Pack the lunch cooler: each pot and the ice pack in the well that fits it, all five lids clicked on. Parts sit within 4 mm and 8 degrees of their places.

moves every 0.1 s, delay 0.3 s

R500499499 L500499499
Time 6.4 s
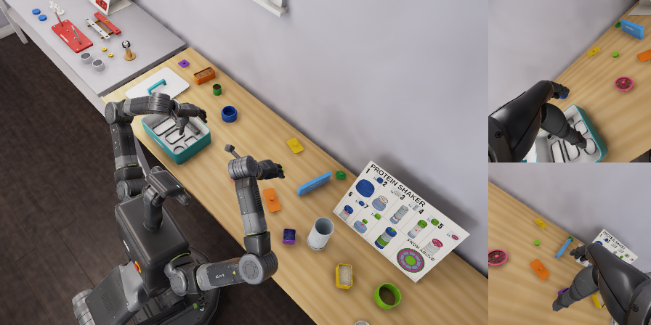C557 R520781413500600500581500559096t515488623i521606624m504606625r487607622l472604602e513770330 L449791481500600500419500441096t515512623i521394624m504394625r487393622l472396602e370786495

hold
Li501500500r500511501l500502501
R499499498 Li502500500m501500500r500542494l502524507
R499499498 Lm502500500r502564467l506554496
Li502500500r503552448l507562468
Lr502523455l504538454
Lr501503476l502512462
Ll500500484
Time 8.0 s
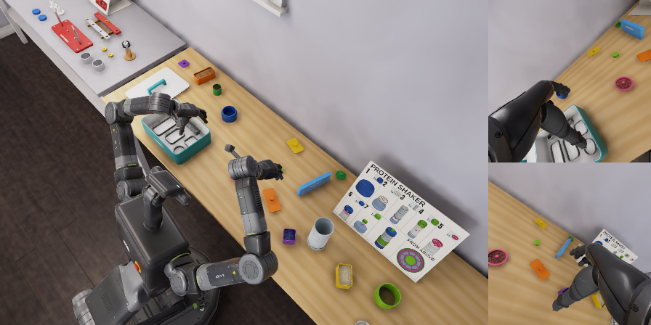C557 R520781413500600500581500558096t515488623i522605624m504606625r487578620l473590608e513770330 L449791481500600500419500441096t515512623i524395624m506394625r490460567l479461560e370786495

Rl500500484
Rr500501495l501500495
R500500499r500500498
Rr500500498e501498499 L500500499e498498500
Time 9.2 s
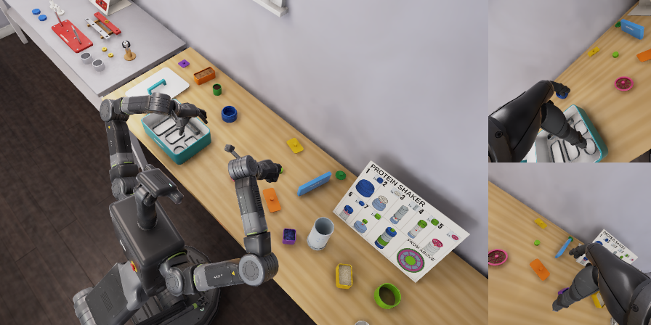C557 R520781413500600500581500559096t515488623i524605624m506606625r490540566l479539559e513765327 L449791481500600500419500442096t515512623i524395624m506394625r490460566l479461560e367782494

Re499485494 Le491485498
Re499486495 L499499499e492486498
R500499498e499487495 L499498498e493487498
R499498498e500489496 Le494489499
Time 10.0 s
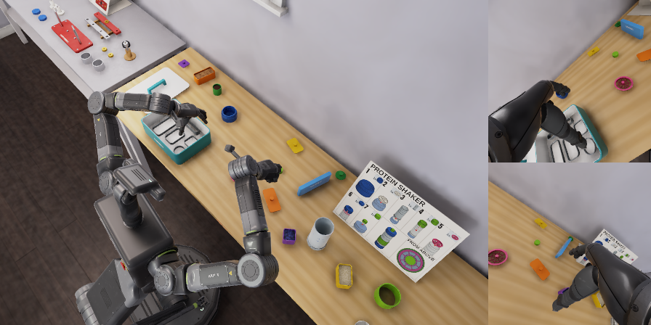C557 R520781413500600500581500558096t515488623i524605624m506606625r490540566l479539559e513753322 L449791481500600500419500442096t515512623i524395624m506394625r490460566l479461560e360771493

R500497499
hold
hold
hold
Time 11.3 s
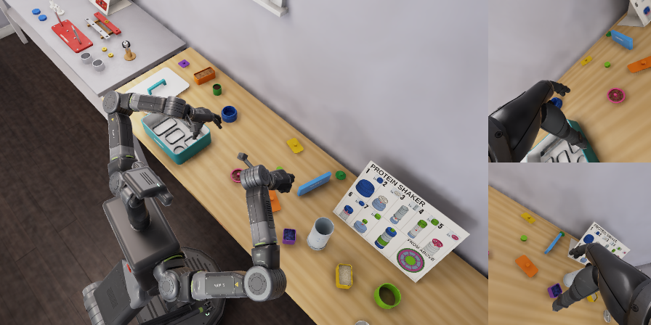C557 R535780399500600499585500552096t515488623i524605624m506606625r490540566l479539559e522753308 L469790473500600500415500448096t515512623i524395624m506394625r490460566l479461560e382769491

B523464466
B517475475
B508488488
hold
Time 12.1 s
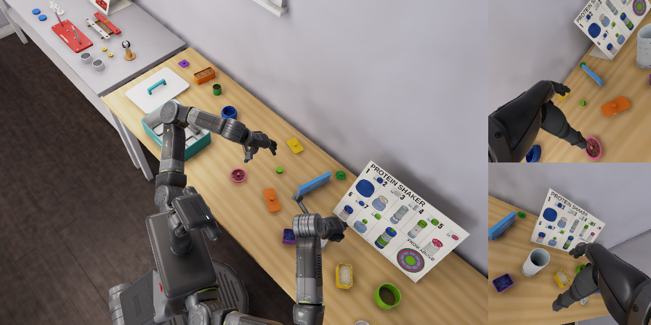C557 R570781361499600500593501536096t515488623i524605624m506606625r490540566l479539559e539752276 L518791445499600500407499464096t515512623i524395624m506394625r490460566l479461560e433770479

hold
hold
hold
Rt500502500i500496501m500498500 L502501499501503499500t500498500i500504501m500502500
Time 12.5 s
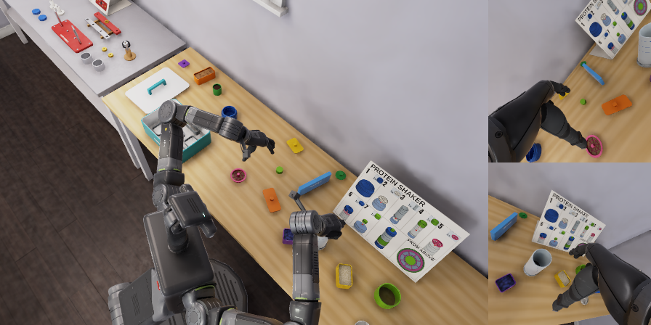C557 R569781362500600500593500536096t515488623i524605624m506606625r490540566l479539559e539752276 L517791446500600500407500463096t515512623i524395624m506394625r490460566l479461560e433769479

R499499499t500507501i500490501m500493500 L508504499501506499500t500493501i500510501m500507500
Rt500511501i500486501m500488500 L518509498502512498500t500489501i500514501m500512500
Rt500515501i500488500m500488500 L527513498504517496500t500485501i500512500m500512500
Rt500512500i500489500m500488500 L534518498505523495500t500487500i500511500m500512500
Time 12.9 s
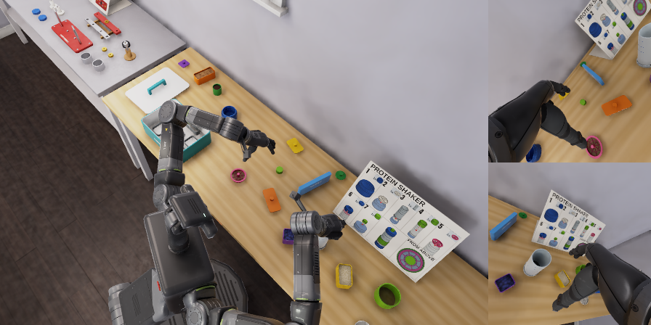C557 R569781362500600500593500536096t515488623i524604625m506606625r490540566l479539559e539752276 L518791446500600500406500465096t515512623i524396625m506394625r490460566l479461560e433770479

Rt500511500i500489500m500488500 L538521498504526494500t500488500i500511500m500512500
Rt500512500i500489500m500488500 L540522499504527493500t500487500i500511500m500512500
Rt500513500i500490500m500488500 L540522499503528492500t500488500i500510500m500512500e516511501
Ri500495500m500494500 L541522498503528491500t500496500i500505500m500506500
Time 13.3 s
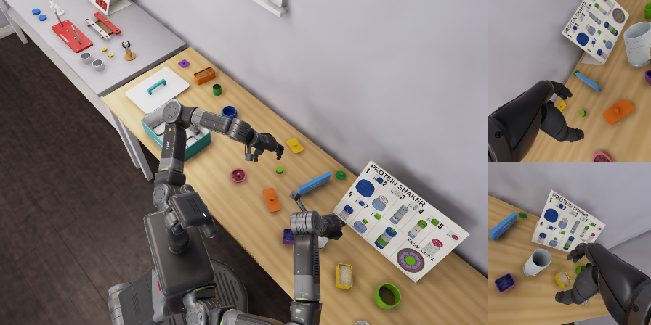C557 R569781362500600500593500536069t515505624i524587626m506590625r490540566l479539559e539752276 L530798445506600505400506492068t515495624i524413626m506410625r490460566l479461560e439774480

Rt500503500i500496500m500495500 L541522499502528491500t500498500i500504500m500505500
Rt500498500i500499500m500499500 L541522499501528491500t500498500m500503500
Rt500502499i500496499m500497499r500500499 L541522500500528491500t500498500i500502500m500502500r500500499
Rt500501500i500499500m500498500r500501500 L541525500500528491500t500493499i500504499m500504499r500500497l500499498
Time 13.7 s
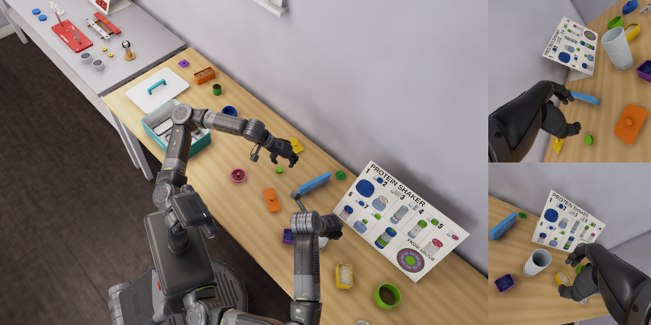C557 R569781362500600500593500536045t515517624i524576626m506578625r490540566l479539559e539752276 L545806445516599505405514526045t515483624i524424626m506422625r490460566l479461560e444777481

Rt500502500i500498500 L540526500499527492500t500499500i500501500m500501500r500500499l500499500
Rt500506500i500498500m500497500r500500498l500501499 L539529500499526492500t500499500i500499500r500500501
Rt500501500i500501500m500499500r500499500l500501500 L537530500498524492500
Rr500500501 L530531500498521494500l501501500
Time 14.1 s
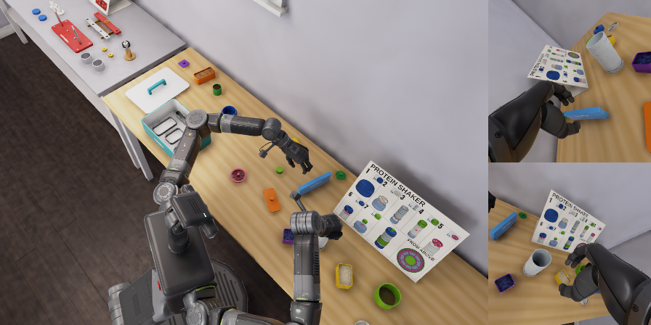C557 R569781362500600500593500536041t515519624i524573625m506575625r490540566l479539559e539752276 L563816445527596497424523561040t515481624i524427625m506425625r490460565l479461559e458786479

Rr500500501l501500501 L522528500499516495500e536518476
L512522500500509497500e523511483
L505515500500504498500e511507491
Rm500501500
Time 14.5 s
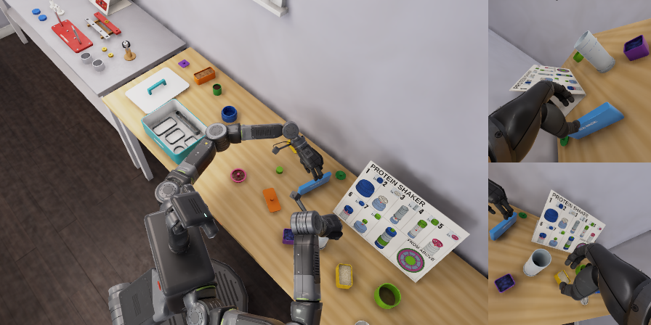C557 R569781362500600500593500536038t515521624i524574625m506573625r490540566l478540559e539752276 L578828445533593483452532582039t515480624i524426625m506426625r490460566l479461560e477799471

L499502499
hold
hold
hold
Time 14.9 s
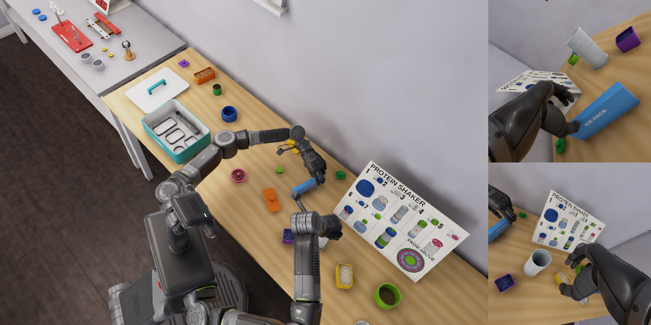C557 R569781362500600500593500536040t515520624i524574625m506574625r490540566l479539560e539752276 L582836445534592479460534585040t515480624i524426625m506426625r490460566l479461559e483802466

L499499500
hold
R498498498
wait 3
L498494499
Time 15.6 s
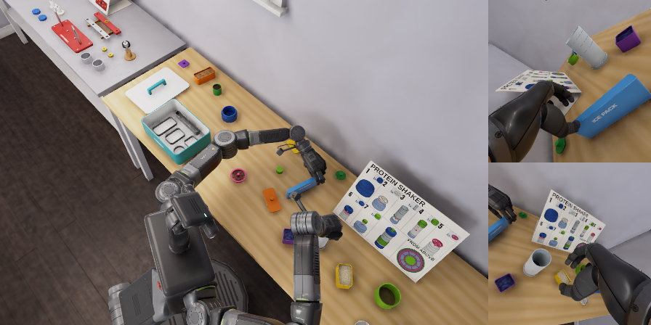C557 R569781361500600500593500536040t515520624i524574625m506575625r490540566l479539560e539752276 L582836445534592480460534585040t515480624i524426625m506426625r490460566l479461559e483802466

L495489498
L485486495
L474488493
L470497493
L472507493
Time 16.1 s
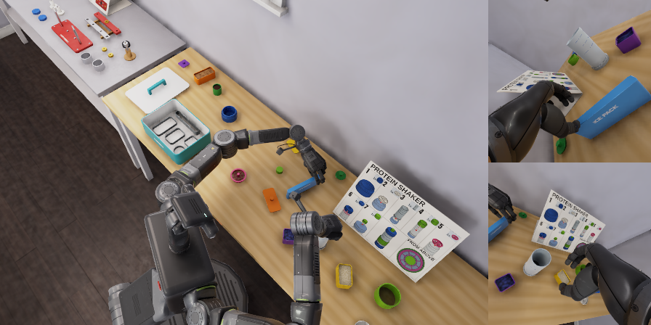C557 R569781361500600500593500536040t515520624i524574625m506575625r490540566l479539560e539752275 L581834445534592480460534585040t515480624i524426625m506426625r490460566l479461559e482801467

L482512495
L492510497
hold
hold
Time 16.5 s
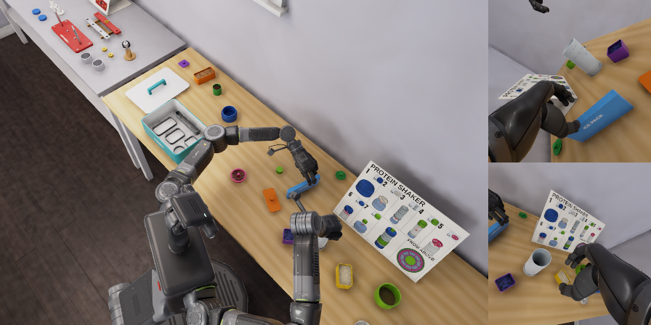C557 R569781361500600500593500536040t515520624i524574625m506575625r490540566l479539560e539752275 L571833442534592480460533585040t515480624i524426625m506426625r490460566l479461559e471802474

hold
hold
hold
hold
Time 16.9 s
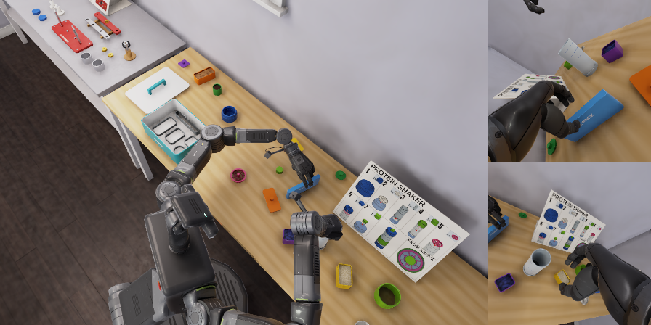C557 R569781361500600500593500536040t515520624i524574625m506575625r490540566l479539560e539752276 L569836442534592480460534585040t515480624i524426625m506426625r490460566l479461559e469804475

hold
hold
hold
L499498498
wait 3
L499506500t500495500i500505500m500505500
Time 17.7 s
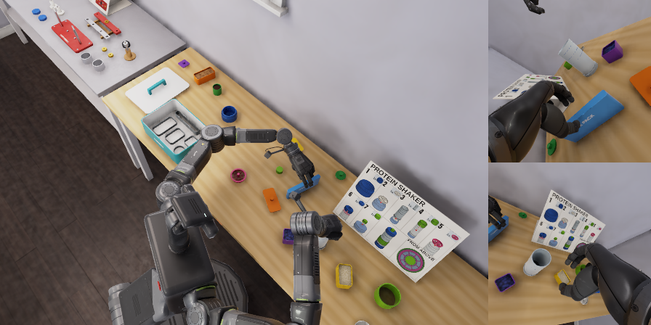C557 R569781361500600500593500536040t515520624i524574625m506575625r490540566l479539560e539752276 L569836441534592480460534585040t515480624i524426625m506426625r490460566l479461559e469803475

L499513500e502503499
L500516500i500505500m500505500
L500513499501501500500t500496500i500505500m501505500
L499509499t500496500i500505500m501505500
L499502499t500496500i500505500m500505500
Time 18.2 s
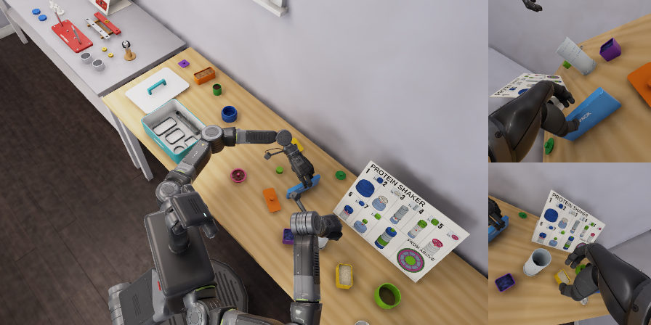C557 R569781361500600500593500536040t515520624i524574625m506575625r490540566l479539560e539752275 L569839442534592480460534585031t515476624i524430625m506430625r490460566l479461559e469804475

Lt500496500i500506500m500505500
Lt500496500i500505500m500505500
Lt500496500i500506500m500505500
Lt500501500i500501500m500503500
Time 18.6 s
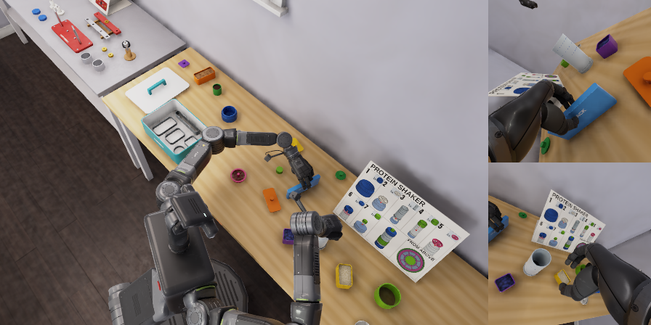C557 R569781361500600500593500536040t515520624i524574625m506575625r490540566l479539560e539752275 L569842441534592480461533586020t515472624i524437626m506437625r490460566l479461559e469806474

Lt500496499i499503499m500502499r500500499
Lt501491497i499504498m500503498r500500497l500499498
Lt501487496i499505498m499504497l501500497
Lr500500497
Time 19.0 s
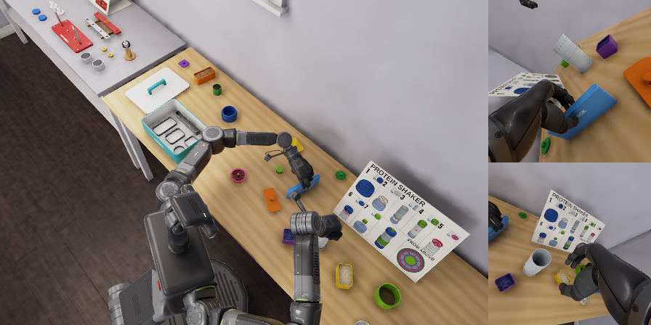C557 R569781361500600500593500536040t515520624i524574625m506575625r490540566l479539560e539752275 L569842441534592480461533586017t515472625i524439626m507440626r490460566l479461559e469806474

Li499506498m499505498r500500497l501500497
L499496499r500500497
L499492499r500500497l500500498
L499486500499497500500r500500497l500500498
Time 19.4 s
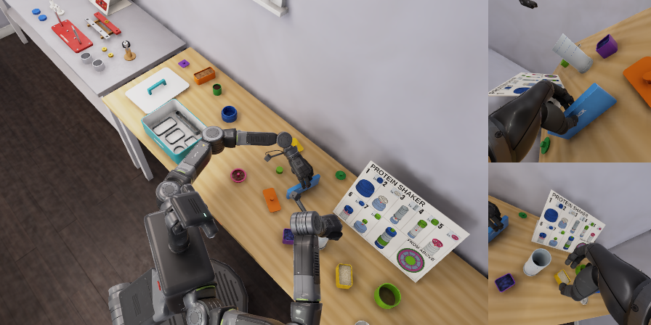C557 R569781361500600500593500536040t515520624i524574625m506575625r490540566l479539560e539752275 L569842442533592480461533586015t515469624i524440625m506439625r490460563l479461557e469806474

L498480502499493499500
L497473506500485499500
L495469511500476499500r500499498l500499498
L495468513500471498500e469472513
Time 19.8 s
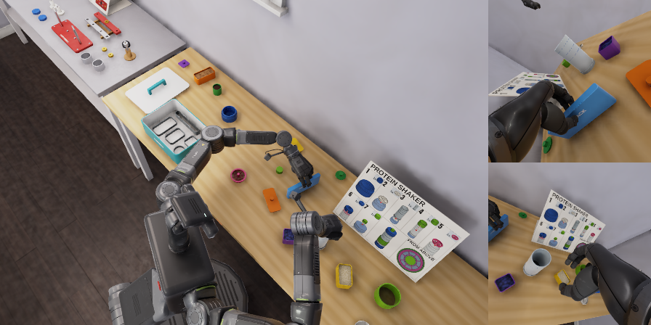C557 R569781361500600500593500536040t515520624i524574625m506575625r490540566l479539560e539752275 L569838442534592481457534584015t515470624i524440625m506440625r490460559l479461553e468804475

L494469514500469498500e471466510
L495470513500469498500t500488497r499499499l500499499e478461505
L496473511500471498500e482467502
L496475510500473498500e490480500
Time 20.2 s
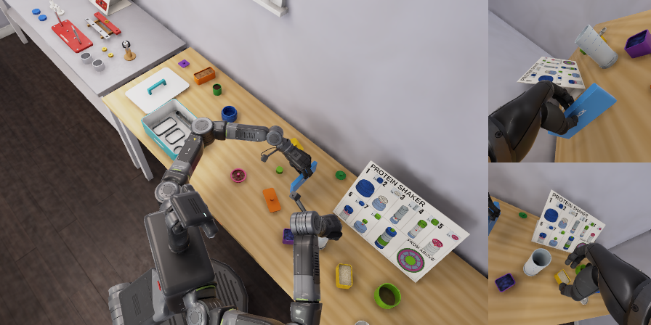C557 R569781361500600500593500536040t515520624i524574625m506575625r490540566l479539560e539752275 L568828447540591493433534566015t515470624i524440625m506440625r491460557l479460552e459797479

L496477510500473499500r500498499l500499500e495493500
L497478511501474499500e501496499
L498481509501479498500
L499485505501485499500
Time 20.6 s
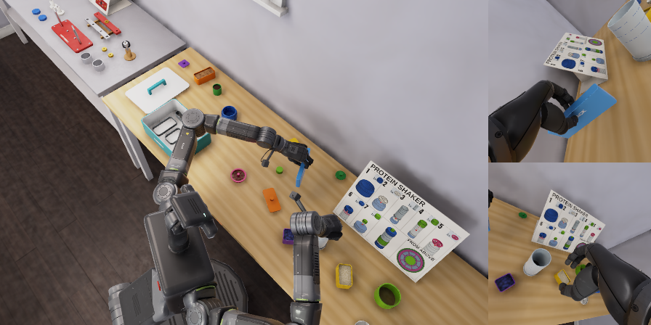C557 R569781361500600500593500536040t515520624i524574625m506575625r490540566l479539560e539752275 L566818453542590510413536535015t515470624i524440625m506440625r490459557l478459551e451785481

L499492502500492500500
R499499499
hold
L499499499501500500500
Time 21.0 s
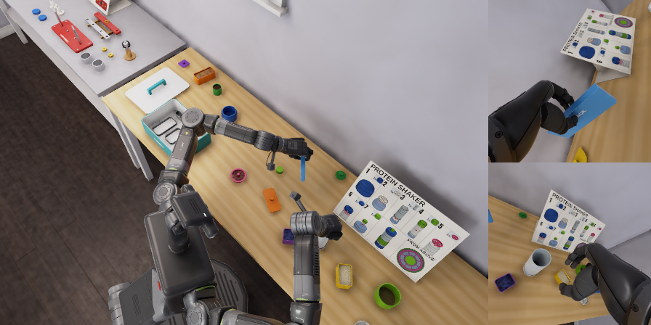C557 R569781361500600500593500536040t515520624i524574625m506575625r490540566l479539560e539752276 L565812457539590522408537511015t515470624i524440625m506440625r490457556l478458551e452783480

hold
L499498499
B500500501
B500502507
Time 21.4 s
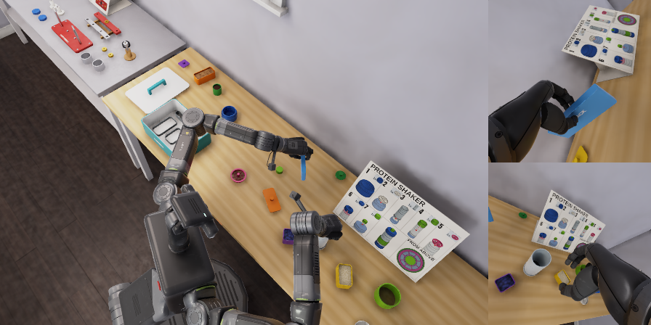C557 R569781362500600500593500536040t515520624i524574625m506575625r490540566l479539560e539752276 L565811457538590523408537510015t515470624i524440625m506440625r490457556l478458551e452783480

B500506517
B500510530
B500514542
B500517552
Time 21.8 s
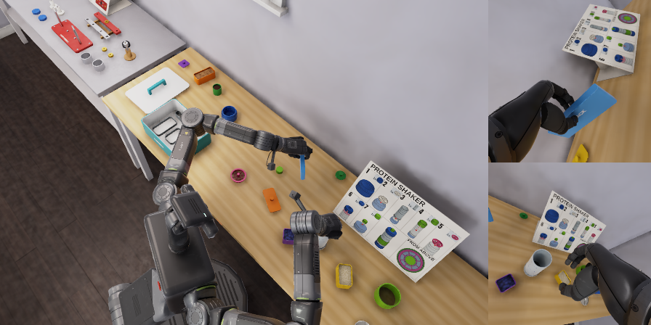C557 R569781363500600500593500538040t515520624i524574625m506575625r490540566l479539560e539752276 L564811459538590523407537509015t515470624i524440625m506440625r490457556l478458551e451783480

B500520561
B499522568
B499524574
B499526578
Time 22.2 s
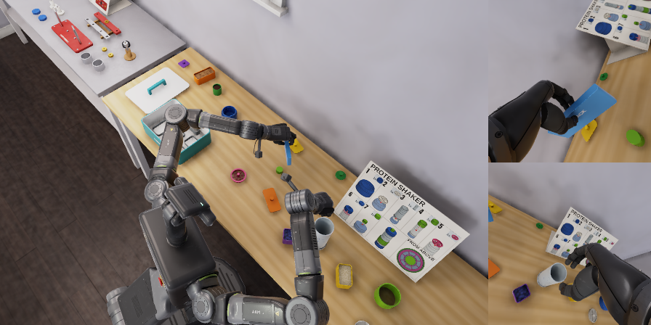C557 R563781385500600500587500549040t515520624i524574625m506575625r490540566l479539560e544752293 L546811479534590528407537497015t515470624i524440625m506440625r490457556l478458551e434783485

B499527581
B499526581
B499525578
B499524575
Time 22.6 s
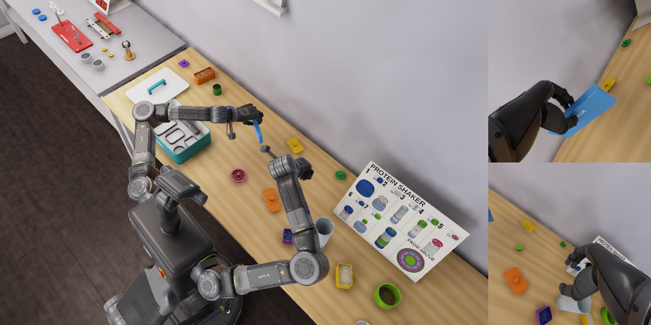C557 R547781419500600500574500567040t515520624i524574625m506575625r490540566l479539560e549752324 L510811507528590535410537477015t515470624i524440625m506440625r490457556l478458551e401783489

B499523569
B499520562
B500517553
B500514543
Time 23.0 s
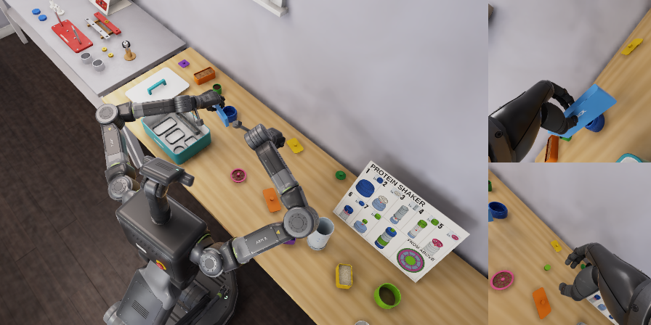C557 R523781450500600500557500582040t515520624i524574625m506575625r490540566l479539560e547752358 L467811528519590540418537457015t515470624i524440625m506440625r490457556l478458551e364783485

B500511531
B500506519
hold
hold
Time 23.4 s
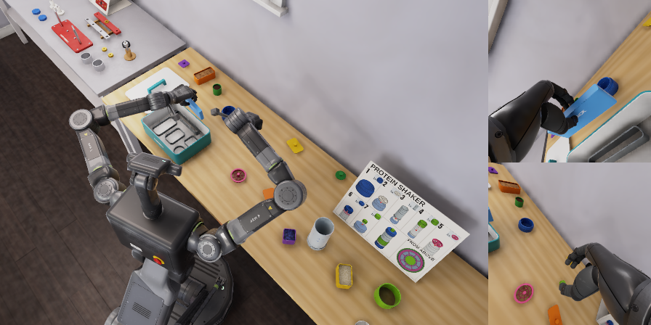C557 R504781467500600499545500589040t515520624i524574625m506575625r490540566l479539560e540752381 L438811536513590542425537446015t515470624i524440625m506440625r490457556l478458551e340783477

hold
hold
hold
hold
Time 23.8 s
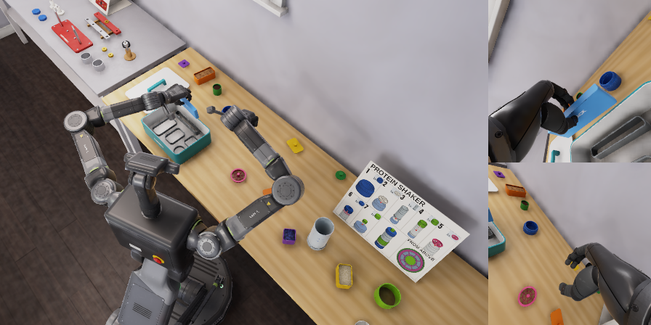C557 R502781469500600500543500590040t515520624i524574625m506575625r490540566l479539560e539752386 L434811536512590543426537444015t515470624i524440625m506440625r490457556l478458551e335783475

hold
hold
L500499498
L496505496500499500500
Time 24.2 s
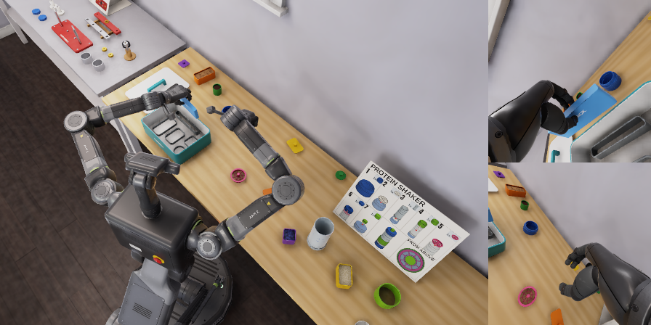C557 R501781469500600500543500590040t515520624i524574625m506575625r490540566l479539560e539752386 L433811536512590543426537444015t515470624i524440625m506440625r490457556l478458551e335783475

L492513494
L489527492500498500500
L489536492501498500500
L492534494
L497522497
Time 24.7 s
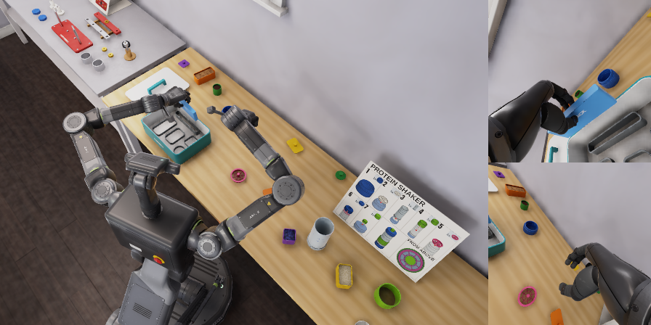C557 R502781469500600500543500590040t515520624i524574625m506575625r490540566l479539560e539752386 L431815535512590543426537443015t515470624i524440625m506440625r490457556l478458551e334784475

L500509498
L501502498500500501500
hold
hold
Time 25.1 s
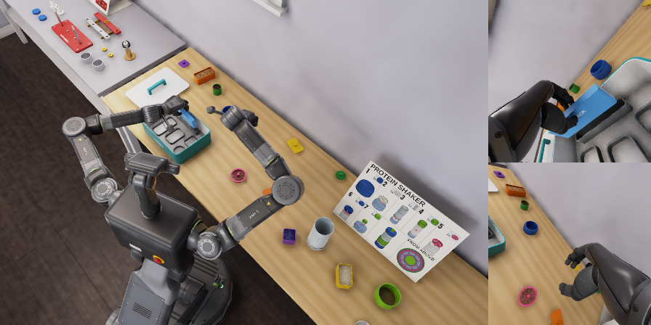C557 R501781469500600500543500590040t515520624i524574625m506575625r490540566l479539560e539752386 L428828534511589544427537442015t515470624i524440625m506440625r490457556l478458551e330790473

hold
L503504499500499501500
L505510500501498502500
L505512500501498502500
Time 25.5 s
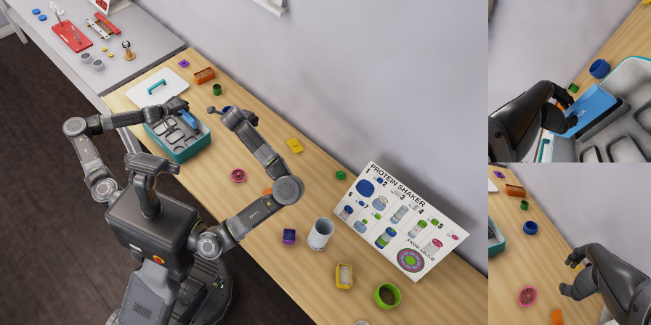C557 R502781469500600500543500590040t515520624i524574625m506575625r490540566l479539560e539752386 L429828533510589543427537442015t515470624i524440625m506440625r490457556l478458551e331791474

L502509499e503501502
L502506497
L503504495
L502505496500500498500
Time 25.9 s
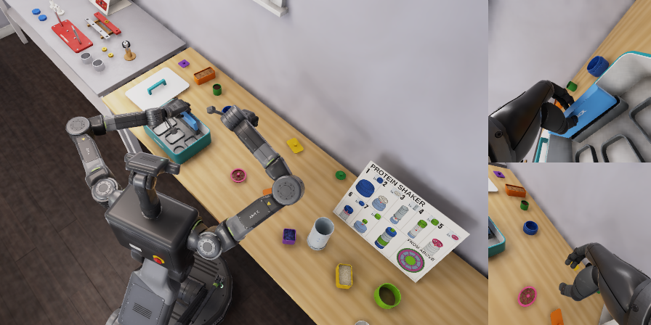C557 R502781469500600500543500590040t515520624i524574625m506575625r490540566l479539560e539752386 L430833534508589544428535441015t515470624i524440625m506440625r490457556l478458551e333792475

L499507499500500496500
L497509502501500493500
L497508502503500492500
L497508501504500493500
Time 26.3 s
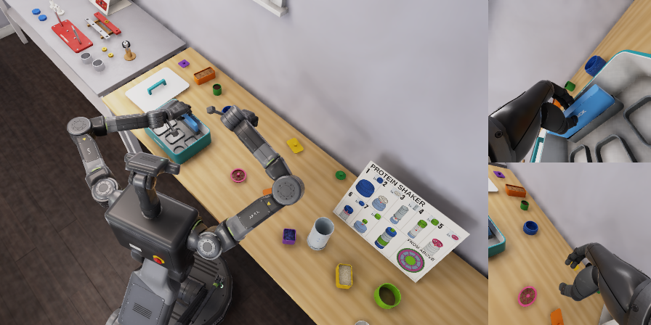C557 R502781469500600500543500590040t515520624i524574625m506575625r490540566l479539560e539752386 L431835533509589544428537441015t514470624i524440625m506440625r490457556l478458551e333793475

L499506499504501495500
hold
L501501500501500499500
L501500500
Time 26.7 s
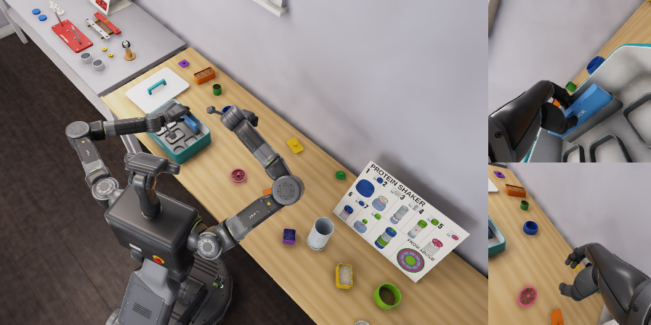C557 R501781469500600500543500590040t515520624i524574625m506575625r490540566l479539560e539752386 L430839534518586547432546442015t514470624i524440625m506440625r490457556l478458551e330797473

hold
hold
L501499499t501494498i500503499m500502499
L501496499t501500500i500500501m500499500
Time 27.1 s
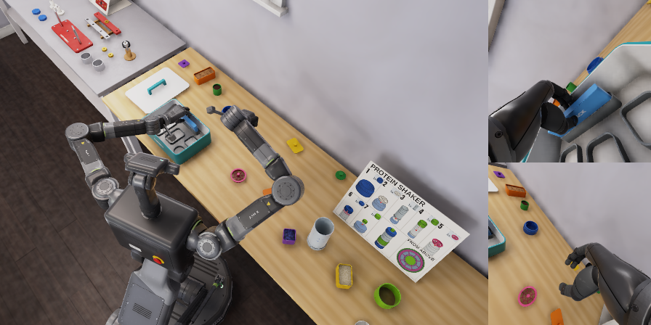C557 R501781469500600500543500590040t515520624i524574625m506575625r490540566l479539560e539752386 L430840534519585549433548443015t514470624i524440625m506440625r490457556l478458551e329799473

L501492499t500501500i500499500
L501487498t500501500i500498500m500498500
L500482498t500501500i500497500m500498500
L500480498t500502500i500497500m500497500
L500486499i500495500m500495500r500500503l501502502
L500493499r500501504l501503503
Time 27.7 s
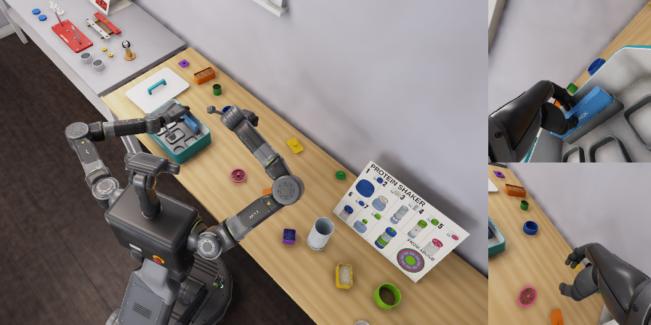C557 R502781469500600500543500590040t515520624i524574625m506575625r490540566l479539560e539752386 L430837534519585549433548443018t514472624i524439625m506438625r490457556l478458551e329797473

Lr500502507l501502506
Ll500501505
Lr500500503
R503500498500501500500 L500495499t501505500i500495500m501495500r500500502l500500502
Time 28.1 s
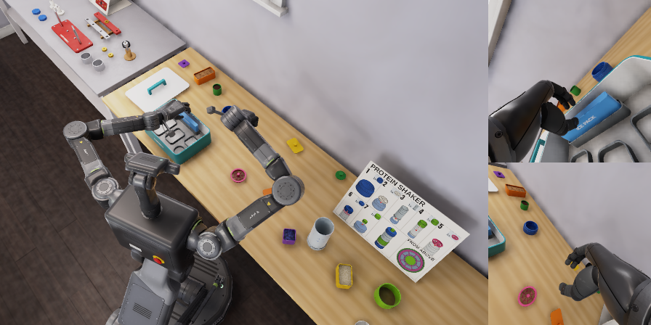C557 R502781469500600500543500590040t515520624i524574625m506575625r490540566l479539560e539752386 L430832534519585549433548443025t514474624i524434625m506434625r490458558l479460553e329796473

R509503498500502500500 L500489499t501507500i500492500m501493500r500500502l500500502
R520509497501505500500 L500483503497498501500e503488502
R532515496501508500500 L500481510491494503500t500503500e512480507
R544520495501511499500 L501483521484489505500i500499500r500501501
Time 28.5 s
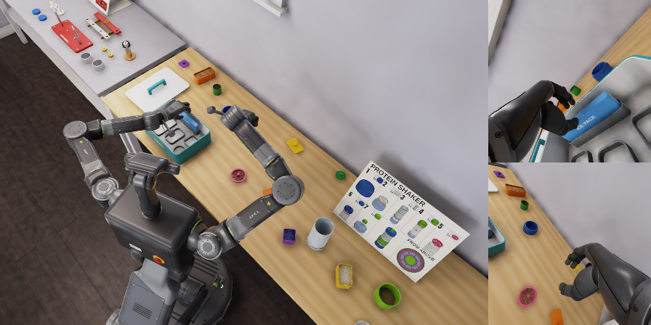C557 R502781469500600500543500590040t515520624i524574625m506575625r490540566l479539560e539752386 L430832534519585548433547443027t515475624i524432625m506432625r490459563l478461558e329796473

R553524495501514499500 L500487531476485507500
R558527495502515499500 L499492534473483506500
R559528494502515499500 L499494530475484505500
R558527493501515499500e512517484 L498497523480487503500
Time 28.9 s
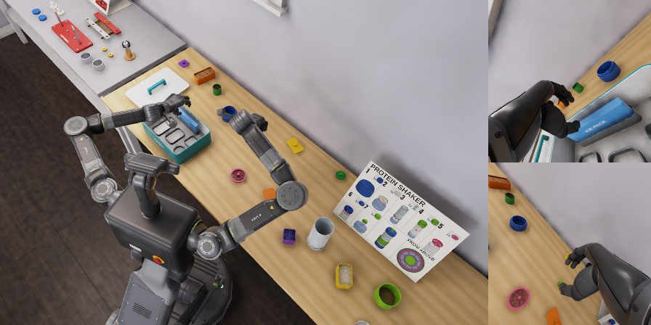C557 R514787468501600500552499585040t515520624i524574625m506575625r490540566l479539560e543757382 L429826538512591539436538433040t515481624i524425625m507426625r490459565l478461559e333789475

R558527493501516498500e509514487 L498497515487492501500
R557527494501516498500 L498498508493495500500
R557527495501515498500
R557526495502515498500
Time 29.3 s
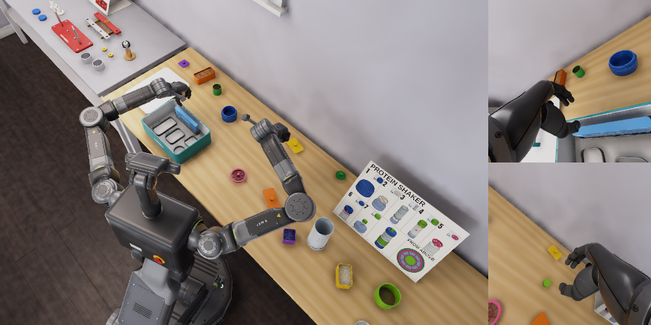C557 R541800466502600502571497570040t515520624i524574625m506575625r490540566l479539560e550766373 L428824551500600504453504412040t515481624i524425625m507426625r490460566l478461559e352783482

R558527495502516498500
R558528495501516498500
R557528495501515498500
R556528495501515498500
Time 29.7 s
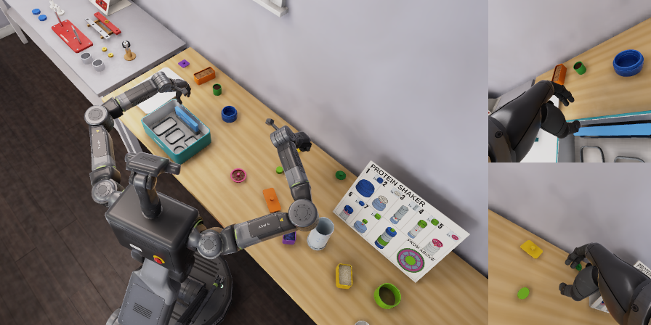C557 R565811464504600503585495553040t515520624i524574625m506575625r490540566l479539560e553773371 L428824552500600500455500410040t515481624i524425625m507426625r490460566l478461559e353782483

R556529495501515498500e500511513
R554531495501515498500e499510518
R552533496501514498500
R546534496500512498500
